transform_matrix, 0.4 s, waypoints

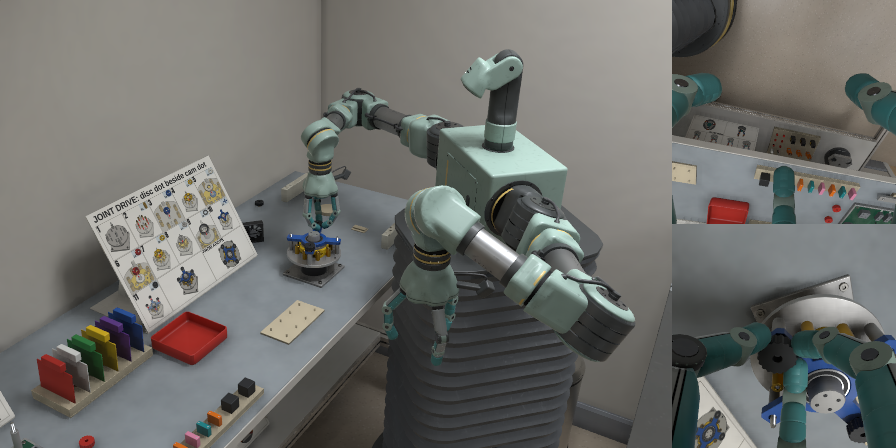R 333 -334 116, -1 0 -100, 7 100 0, 19, tips 0 -19 146, 9 9 145, -11 17 146. L 327 393 268, 0 0 -100, 1 100 0, 92, tips 0 54 147, 47 -27 147, -46 -27 146. Base. Camera 731 1304 1004, -23 -85 -47, -97 25 1
right matrix: -0.998 0.066 -0.009 0.333 0.066 0.998 0.002 -0.334 0.009 0.001 -1.000 0.116; gripper: 0.019; thumb: 0.000 -0.019 0.146; index: 0.009 0.009 0.145; middle: -0.011 0.017 0.146
left matrix: -1.000 0.006 0.000 0.327 0.006 1.000 0.000 0.393 0.000 0.000 -1.000 0.268; gripper: 0.092; thumb: 0.000 0.054 0.147; index: 0.047 -0.027 0.147; middle: -0.046 -0.027 0.146
base: 0.000 0.000 0.000

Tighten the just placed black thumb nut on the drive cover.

right matrix: -0.998 0.065 -0.011 0.333 0.065 0.998 0.001 -0.334 0.011 0.000 -1.000 0.116; gripper: 0.004; thumb: 0.001 -0.007 0.141; index: -0.007 0.008 0.136; middle: -0.002 -0.007 0.136
left matrix: -1.000 0.006 0.000 0.328 0.006 1.000 0.001 0.393 0.000 0.001 -1.000 0.268; middle: -0.047 -0.027 0.146
